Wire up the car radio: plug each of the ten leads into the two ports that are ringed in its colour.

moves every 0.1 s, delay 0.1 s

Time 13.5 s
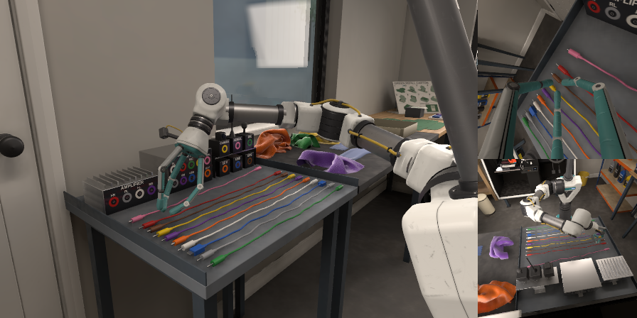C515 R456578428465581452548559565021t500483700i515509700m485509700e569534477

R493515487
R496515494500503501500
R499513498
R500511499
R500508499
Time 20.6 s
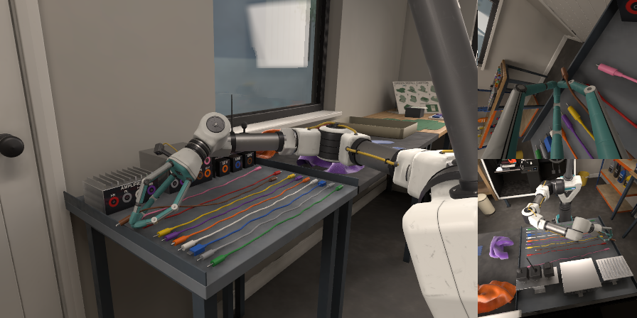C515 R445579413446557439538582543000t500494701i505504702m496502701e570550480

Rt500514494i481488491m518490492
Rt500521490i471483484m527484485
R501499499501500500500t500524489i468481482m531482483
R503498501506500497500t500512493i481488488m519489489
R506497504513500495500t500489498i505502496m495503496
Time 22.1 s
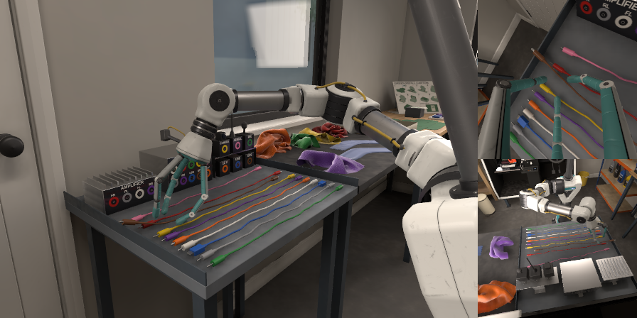C515 R459582428461590482555539574050t500468699i527515699m473516700e571521474

R510503507519505492500
R507503505518505492500
R505501502513503494500
R502499502
R499494507
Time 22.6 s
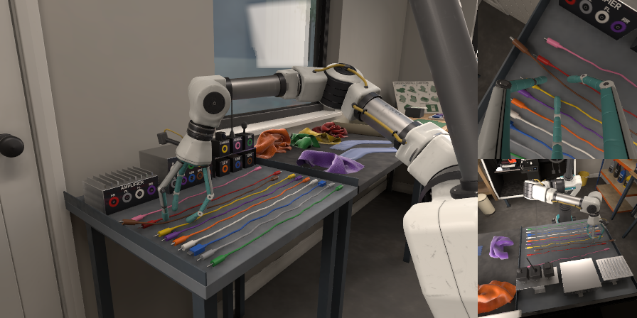C515 R463584433470595507562514577050t500468699i527515699m473516700e566509465

R496488512
R494476515
R494467515
R496464511
R498467507e500491494
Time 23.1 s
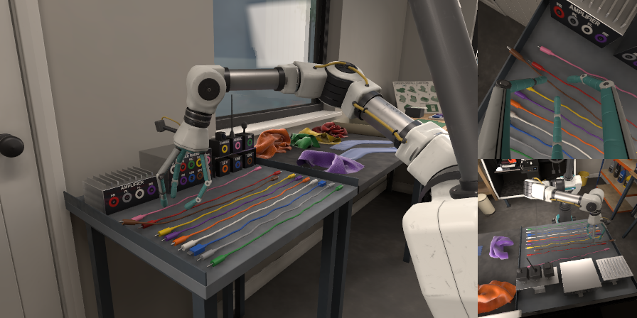C515 R461575438471595507562514577050t500468699i527515699m473516700e566508464

R499478502
hold
hold
hold
hold
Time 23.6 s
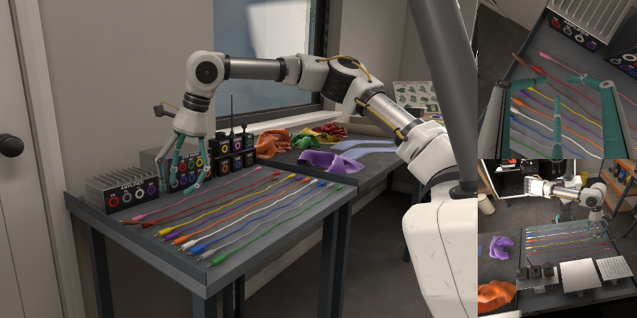C515 R460569440471595507562514577050t500468699i527515699m473516700e567505463

R498498497494500503500t500502500i498499500m503498500
R496498495487500506500t500507500i493496500m508496500
R494498493482500509500t500511500i490494500m511494500
R493498492481501510500t500511500i490494500m509495500
R492499489481501510500t500504500i496498500
R491500488481501511500t500504500i497499500
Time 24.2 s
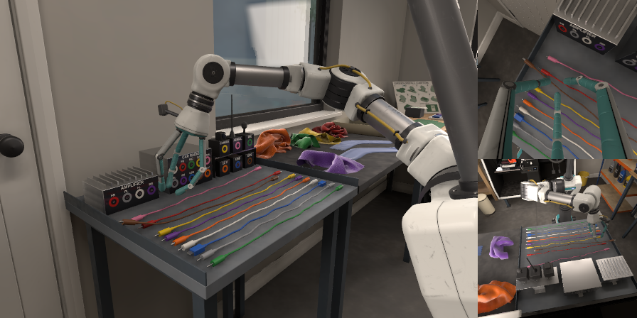C515 R458568437462592491561532573027t500479699i518510699m483510700e571511469

R490503486481501511500t500503499i495498498m505497498
R489504486481502511500t500501500i499499500m501500500
R489506486481502511500t500501500i498498499m503498499
R490507486481503512500t500504499i494496498m506496498
R492508488481503513500t500499500i500500501m500499500e514540517
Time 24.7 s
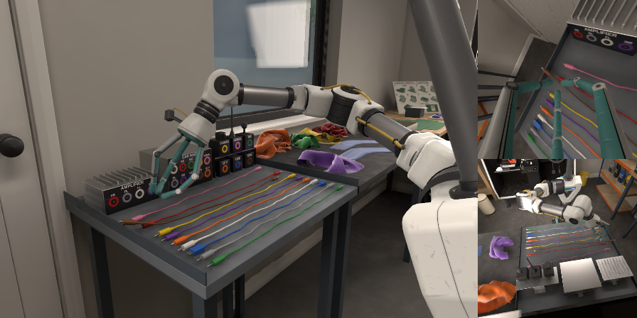C515 R452569429447577465554563556018t500483699i513507699m488507699e576528479

R493508489481504513500t500499501i503502501m496502501e516542516
R494508490482504513500i505503502
R495509491483504512500
R496506494488503509500
hold
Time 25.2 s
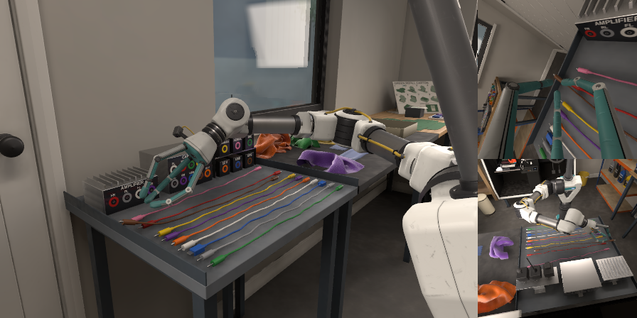C515 R448572425432555451543584533021t500483700i515508700m485508699e583545485

hold
hold
hold
R491503492500499500500
R482506486500498500500
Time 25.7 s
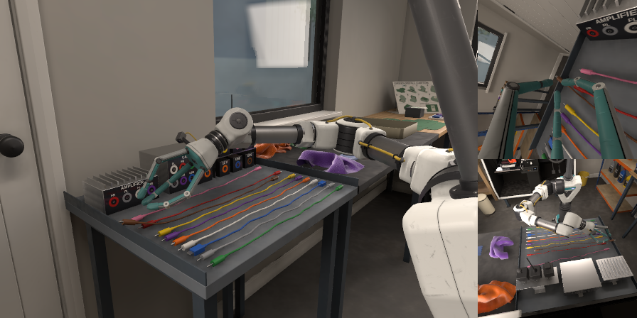C515 R448572424430551450541586530021t500483700i515508700m485508699e583546485

R478512482501497499500
R481515485
R489515490
R495515495
R499513498
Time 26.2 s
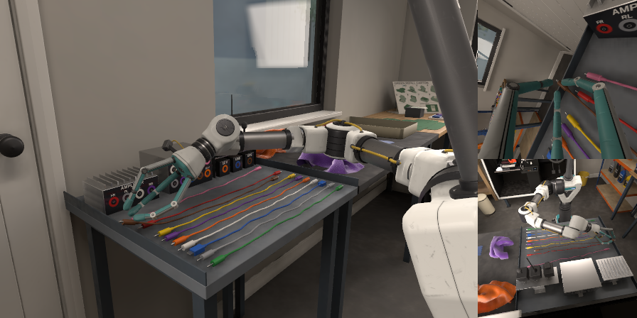C515 R441577419432552448541585532021t500483700i515508700m485508699e575549482

R500511499
R500508499
R500505499
hold
R500501498500499500500
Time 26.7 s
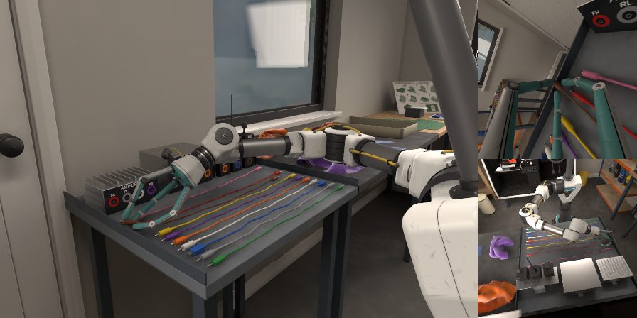C515 R440582419432552448541586532021t500483700i515508700m485508699e575552482

hold
R500500498i495498500m504498500
hold
Ri495497500
Ri495497500m504498501
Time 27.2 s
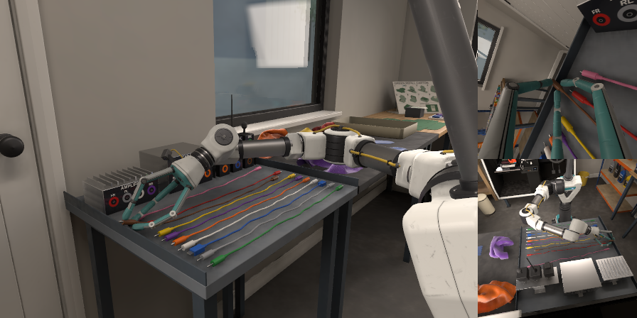C515 R440582419432551447540586532017t500482700i512507700m488507699e575552482

Ri500499500
Ri498499500m501500500
Rt500504499i495497498m503499498
Rm502499498
hold
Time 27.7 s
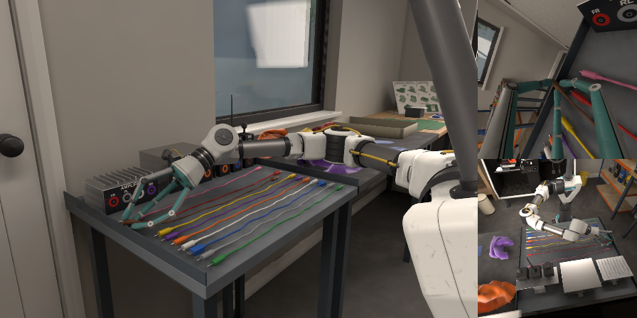C515 R440582419432551447540586532014t500481700i509505700m490506700e575552482

Ri497498499
Rm502499499
hold
hold
R500496498
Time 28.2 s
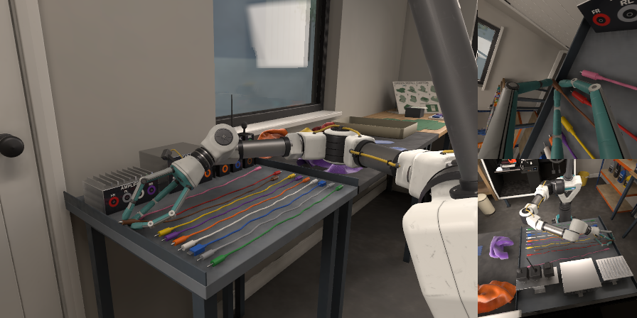C515 R440582419432551447540586532014t500481700i509505700m490505699e575552482

R500492498
R500487499
R501484499501500499500i496498498m502498499
R502482503504497495500
R503483505508494490500
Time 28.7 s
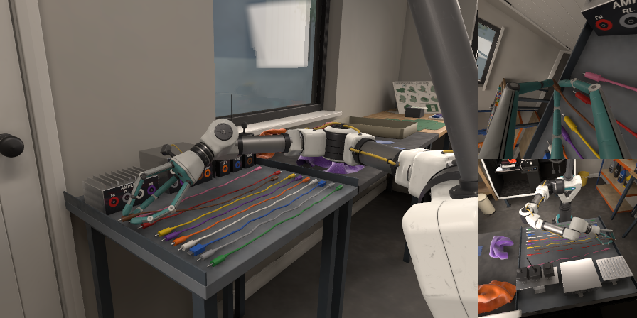C515 R440578419434553448542585534011t500484699i508504699m490504699e574549482

R499489503512491487500i498500499m503499499
R494497498514490485500e464469477
R489502493514490486500m503500499e457471471
R488504490513491487500
R492506491509494492500i497499499
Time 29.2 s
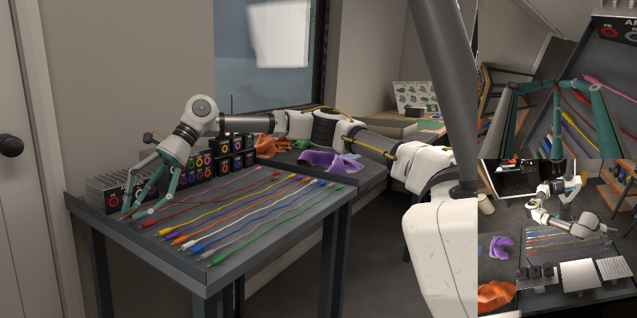C515 R439578419454574451551567554011t500484699i509505699m490505699e560536472

R496508494505497496500
R499508499
hold
R501501499
hold
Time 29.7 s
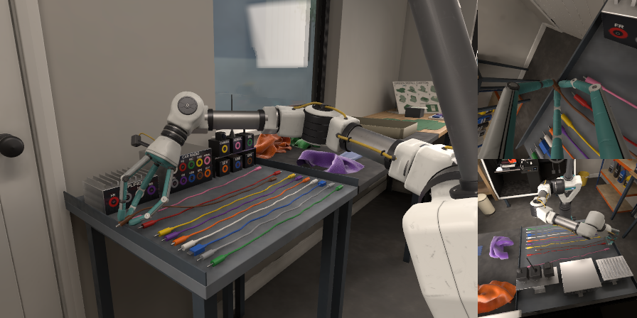C515 R438580418458578453551563558012t500483699i508505699m491505699e556535470

hold
R501502499497500502500t500501500i499500500m501500500
R502503499494500505500t500501500i500500501m499500500
R502504500492500507500t500499500i501500500
R502503500492500508500
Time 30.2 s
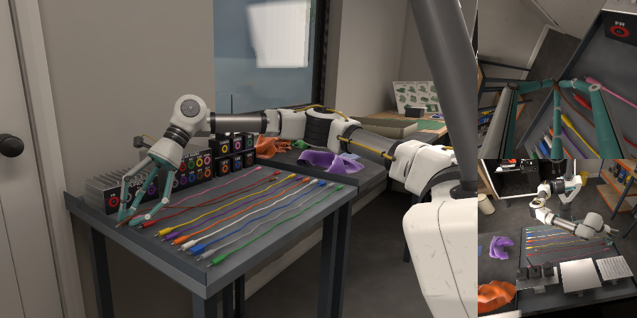C515 R439580418454573449548568555013t500482699i509505700m490505699e559539472

R502503499492500508500i500500499
R503503498492500507500t500501500
R502502499494500505500
Rt500502500
hold
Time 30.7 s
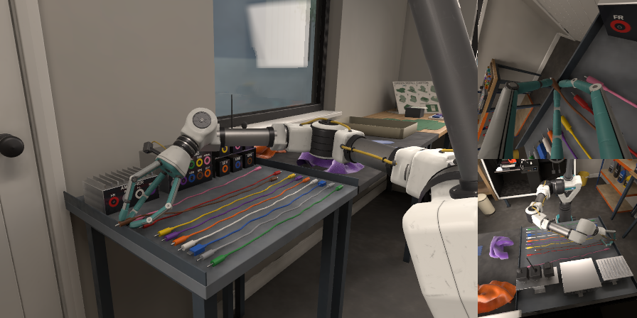C515 R439581418448563442542577548014t500481700i509505699m490505699e563546476

Rt500501500i499500501m501500501
Ri497498501m503499501
hold
Ri495497500m505498500
Rt500503499i497499499m502499499
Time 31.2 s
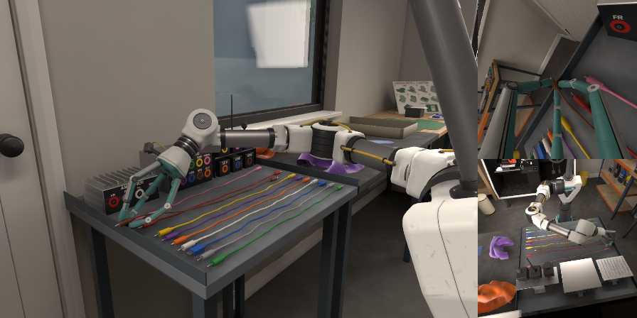C515 R439581418448563442542578547011t500481700i507504700m492505700e564547477

Rt500507498i493496497m507496497
Rt500508498
Ri494496497
R501499499t500506498m505496498
Rt500506498
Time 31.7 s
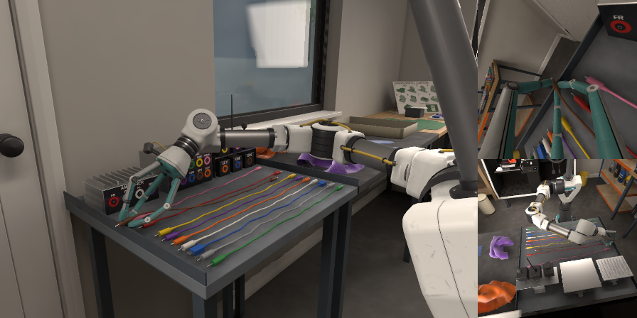C515 R439581418448563442542578547009t500482700i506504699m493504699e564547476

Ri495496498
hold
Rt500509498i493494497m507495497
R501499499499500501500t500516495i485489492m516490492
R501499499497500503500t500523492i476484487m525485487
R501496500496500504500t500523491i476484487m524485487
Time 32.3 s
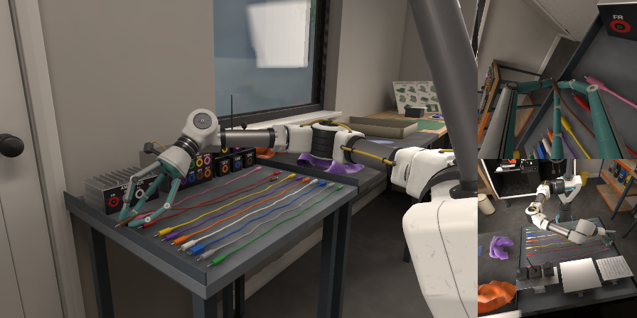C515 R439581418448563442541578547007t500483699i505503699m494503699e564548477

R501493500496500504500t500523491i479485488m521485488
Rm521484488
hold
hold
hold
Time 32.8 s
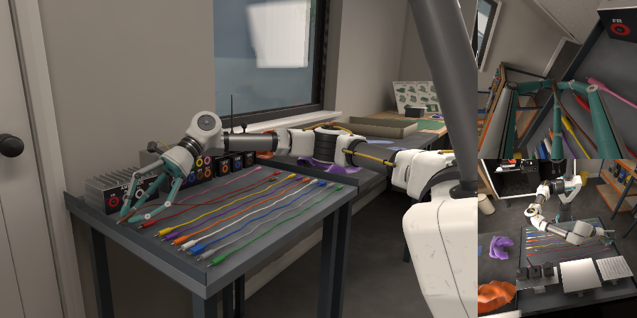C515 R439579418445558439538582543004t500483699i503502698m495503698e566551478

R506493504499507501500t500520493i481485490m520485489
R511488509498514502500t500518494i484486491m517486491
R519481517497520503500t500517494i486487492m515487492
R522479522497521504500t500516495i487488493m513488493
R525480526497521504500t500515495i488489494m512488494
R526480529497521504500i489490494m511489494e549475512
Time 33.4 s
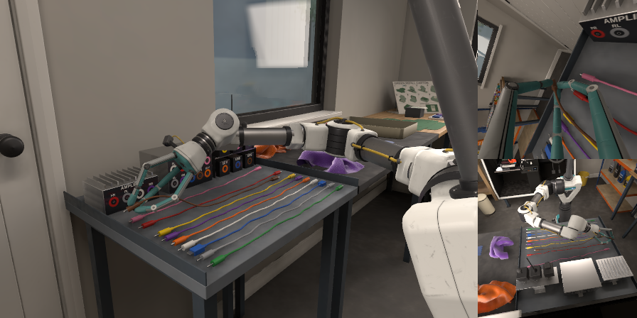C515 R443574424432554450543584533005t500483699i504502698m495502698e578546483

R527482530498521504500t500515495i490490495m511489494
R527483531498521504500i491490495
R527486531498521504500t500514495m510489494
R526488532499522504500t500514496i491491496
R526490532499522503500i492491496m510490495
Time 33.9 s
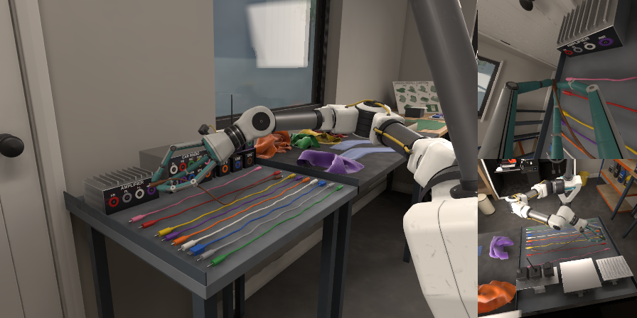C515 R454566441415547475544588514006t500482699i504501698m494502698e603529486

R526492532499522503500m509490495
R526495533499522504500
R526498533500522504500
R525499534500522504500e523501500
R524500535501522504500e518508502
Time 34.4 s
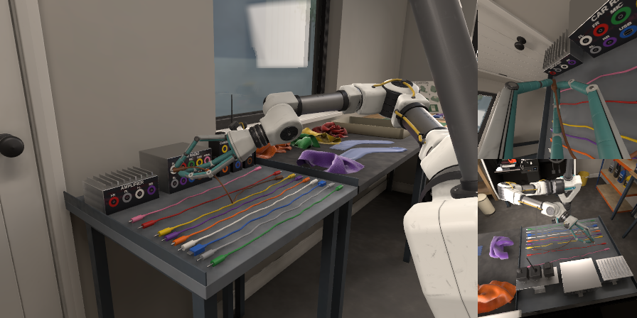C515 R464563456409541500541591500006t500482699i504501698m494502698e614519483

R522502535501522504500t500514496i487493494m514494494e514513504
R521506535501522504500e509515505
R520510535501522505500e505515505
R519512534502522505500
R517517532502522504500
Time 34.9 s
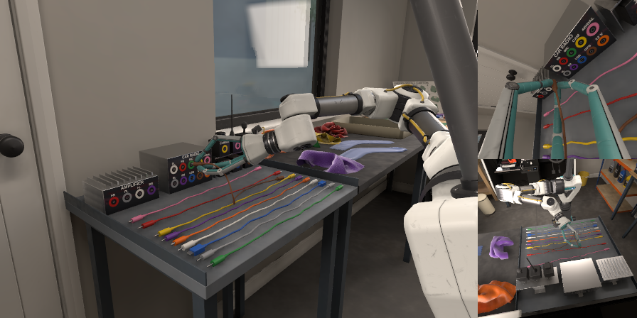C515 R474565474411535530533594489005t500483699i504502698m495503698e620523485

R513521531503523504500
R509526526503523504500
R503530522503521504500e462515504
R498530517502515503500e468513503
R496526512
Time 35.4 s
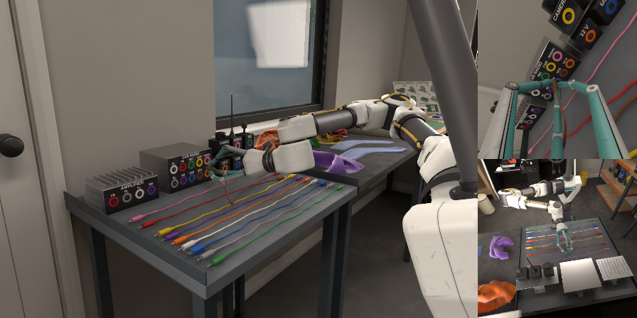C515 R480575489424529558523596482005t500483699i504502698m495503698e612530487

R497517507501503500500
R498509503
hold
hold
hold
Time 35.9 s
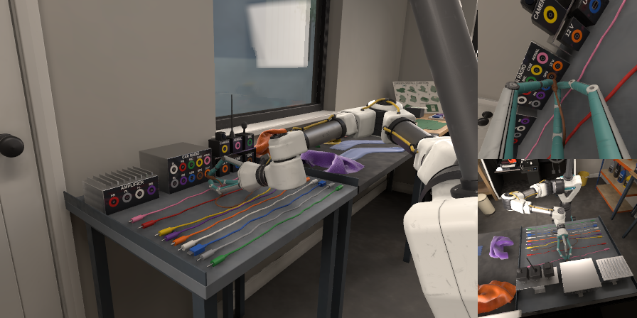C515 R479582493428527564520596482005t500483699i504502698m495503698e606533487

hold
hold
R495500504500494500500t500515495i484490492m516490492
R491501510500489500500t500521492i477486488m523486488
R490501512500490500500t500522492i476486487m524486487
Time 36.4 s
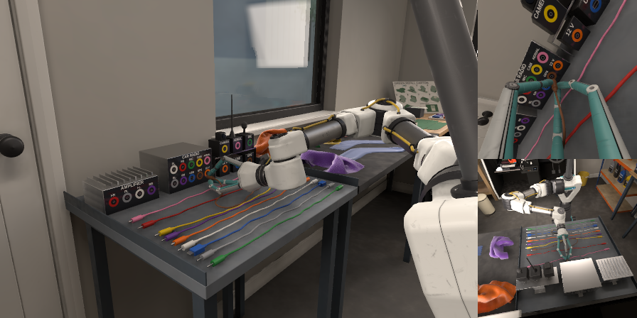C515 R479583493427527563521596482005t500483699i504502698m495503698e607533487

R492500509
R493499505i476485487m524485487
R494498504
R495498503
R496498502
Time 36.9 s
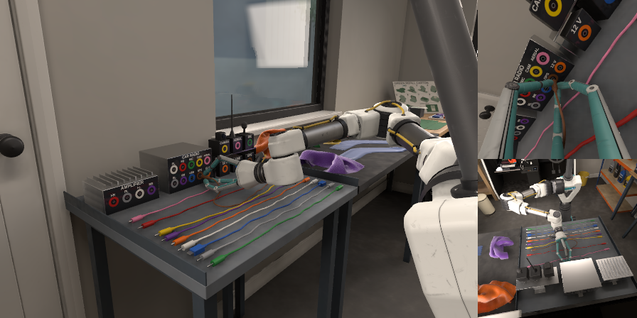C515 R475583497422527556522596484004t500484699i503503698m495503698e611535488

R497499502
R497499502
R497499502
R497499502
hold
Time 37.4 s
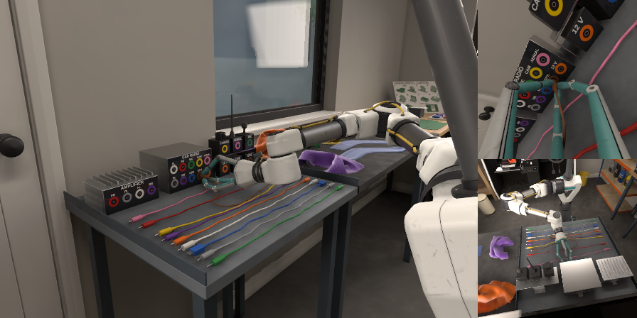C515 R474583498422527556522596484004t500484698i503503698m495504698e610535488

hold
hold
R496499502t500530487i465479478m535479478e497499500
R494499504t500533485i462477475m538477475e496498500
R493499505t500533486m539476475
R492499507i462476475
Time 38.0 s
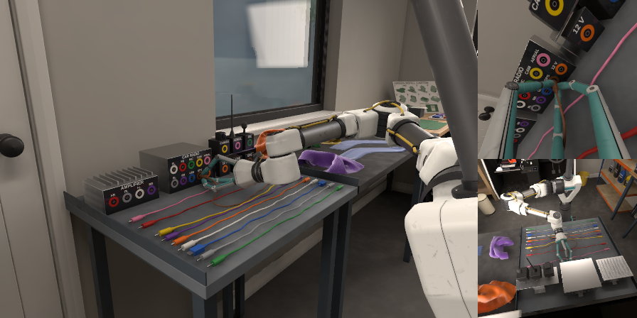C515 R473583499422527556522596484004t500486697i503504698m496505698e610534488

R492500507500500500500
R492500507
hold
hold
hold
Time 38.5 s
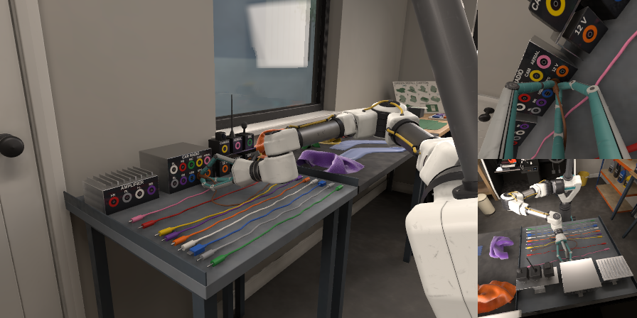C515 R472583500421527556522596484003t500487696i503504698m496506698e609534488

R498500501
R501499498
R502499497
R503499496
hold
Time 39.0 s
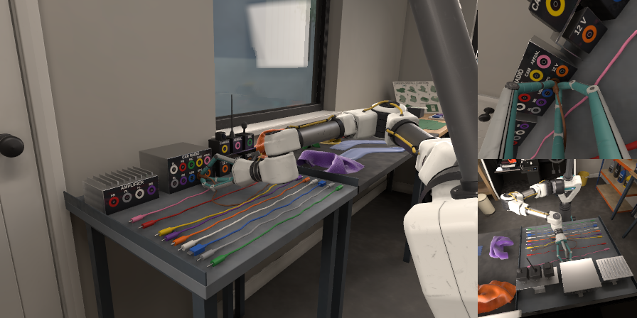C515 R472583500422527556522596484003t500487696i503504698m496506698e609535488

Rt500524491i469480481m530479481
Rm531479481
Rt500528489i465478478m535477478
Rt500531487i461476474m538475474
Ri462476475m538475475
Rt500523492i472482483m527481483
Rt500508498i494495495m506493495
Rt500498502i510504500m491502500
Rt500497502i511505501m490503501
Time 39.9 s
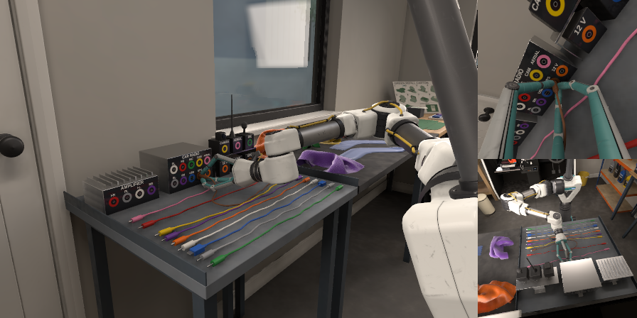C515 R472583500422527556522596484004t500486697i503504698m496505699e610535488

Rt500497502i510505502m489503502
R500498499
R500495499t500500501i501500500m498501500
R501491498t500501500m501500500e502495499
R501491498
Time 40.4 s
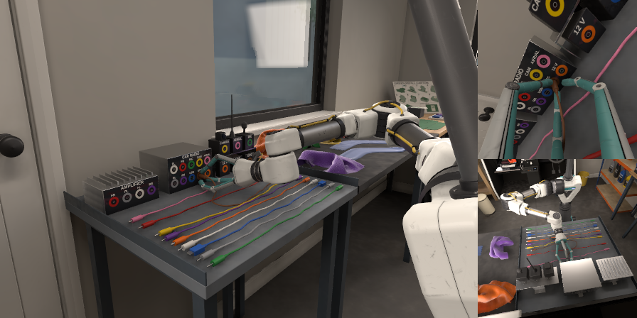C515 R473582500422527556522596484022t500482700i515509699m484509700e610534488

hold
hold
hold
hold
hold
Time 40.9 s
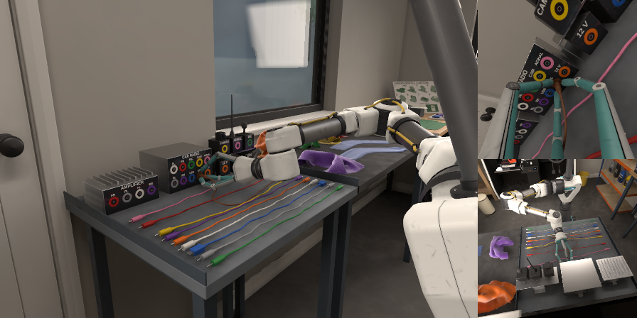C515 R473581499422527556522596484021t500483700i515508699m485509700e610533487

hold
R503487493500499500500
R507476487499497499500
R509468479498491496500
R509470474497485494500e530480493
R507475470496481492500
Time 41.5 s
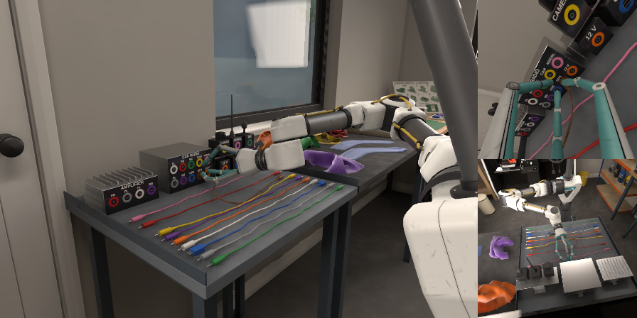C515 R475574495419530551525595484021t500483700i515508699m485509700e614530487

R506479467496480492500
R504483464496479491500
R503485463497479491500e516492495
R501488462498479491500e511498498
R501491462498479492500
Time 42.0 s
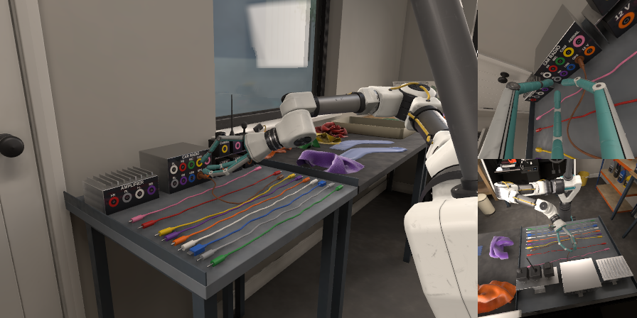C515 R477567477413544521543590491021t500483700i515508699m486509700e625522483

R500493462498478492500
R499494461499478491500
R498497460500478491500
R497499459501478491500
R498501460501479491500
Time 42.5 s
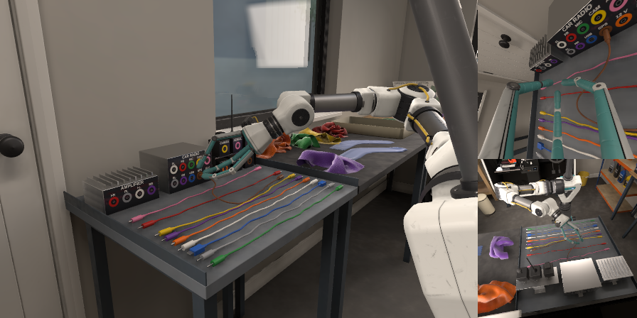C515 R477566459417556494556583505021t500483700i515508699m486509700e623523484

R498501459501479491500
R497502460502479491500
R496504459502478492500
R496506460503479492500
R496507460504479492500e465503500
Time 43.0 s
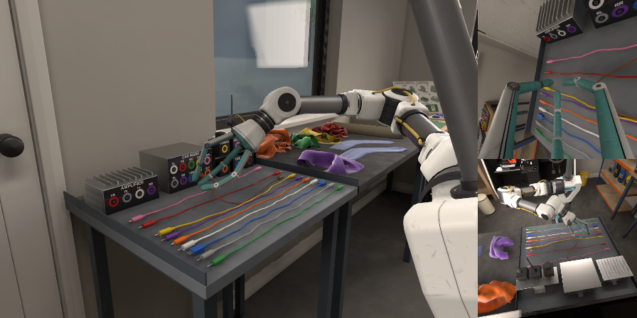C515 R476569441431567471561574526021t500483700i515508699m486509700e611526486

R496507460505479492500e464500498
R495508460505479492500e461499496
R495511461505479492500e460501495
R495512463505480493500e459500493
R496512465506481494500
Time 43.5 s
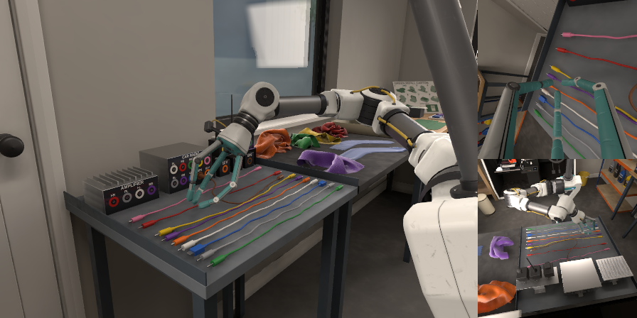C515 R476573425449576459559565548021t500483700i515508699m486509700e598525484

R496512470505484495500
R497508480504489497500
R499504489
hold
R501499499500500500500
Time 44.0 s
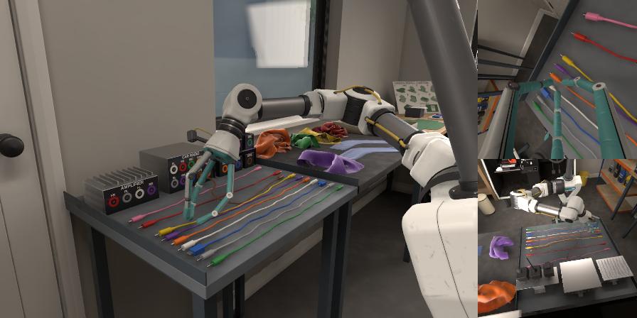C515 R475577415462581455552559562021t500483700i515508699m486509700e585524481

hold
R499500498
R493502490500501500500
R486505481
R483510478500501500500
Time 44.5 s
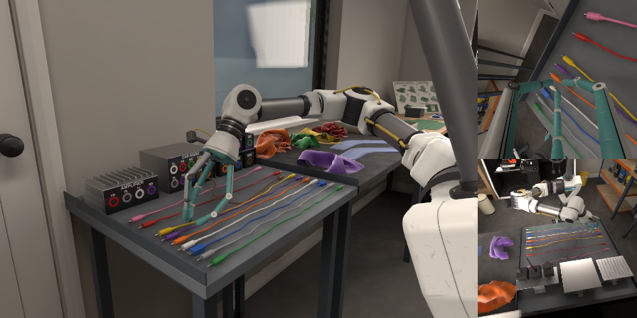C515 R474578414462581455552559562021t500483700i515508699m486509700e585524481

R485513480500501500500
R491515487
R496515493500501500500
R500514498
R501511499
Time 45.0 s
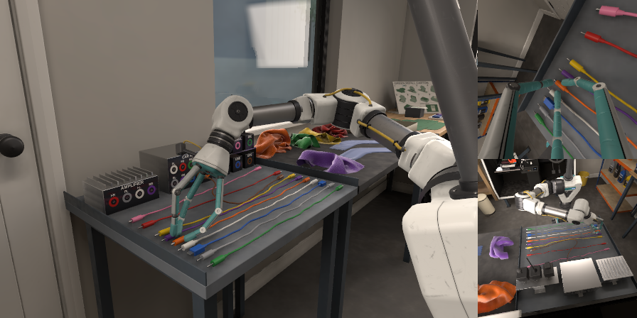C515 R469584408461581456553559561021t500483700i515508699m486509700e578525479

R501508499
R500506499m499501500
hold
Ri501503502
Rt500504500i499503502m501503502
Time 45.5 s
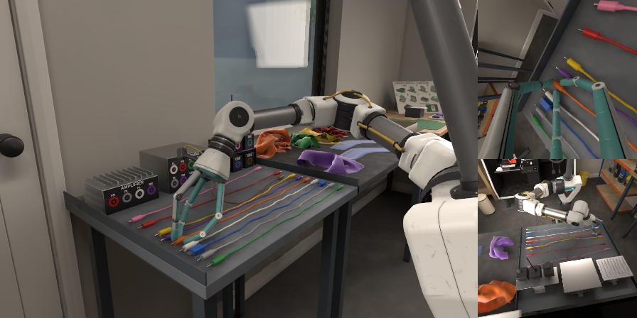C515 R469586408461581456553559561018t500483700i513505698m486505698e578527479

Rt500506500i497501502m503501502
Rt500506500i497501501m503501501
Rt500500499i496500501m505500501
Rt500502499i499502500m501502500
Rt500505498i496501499m504501499
